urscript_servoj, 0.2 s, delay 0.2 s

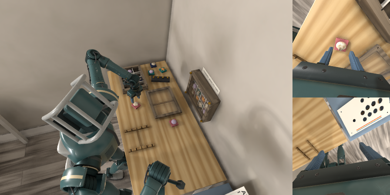R joints 131 53 -102 116 -59 98 -118, 358 -213 321, 0 0 -100, 0 -100 0, 110. L joints 61 117 -84 135 -95 67 157, 208 442 83, -1 0 -100, 68 74 0, 52. Torso joints 353. Base. Camera 318 -407 1180, -2 62 -78, 100 4 0
servoj([2.2817, 0.9333, -1.7853, 2.0238, -1.0377, 1.7164, -2.0574]) # right
rq_move(0) # right
servoj([1.0635, 2.0454, -1.4595, 2.3528, -1.6561, 1.1757, 2.7375]) # left
rq_move(136) # left
set_torso([0.353])
set_base([0.000, 0.000, 0.0000])

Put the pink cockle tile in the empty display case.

servoj([2.2813, 0.9320, -1.7855, 2.0228, -1.0378, 1.7163, -2.0574]) # right
servoj([1.0449, 2.0189, -1.4939, 2.3400, -1.6956, 1.1370, 2.7576]) # left
